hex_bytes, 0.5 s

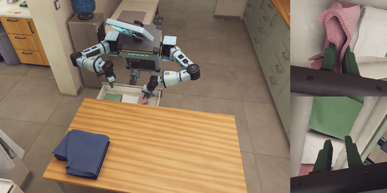R -284 1168 1349, 1 100 8, -41 -7 91, 24. L -3 1268 1299, -33 94 5, -93 -34 16, 12. Base. Camera 2033, 0 69 72, 100 0 0

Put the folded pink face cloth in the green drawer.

800800800800800800C847F76188F49BC804808F0C800800800
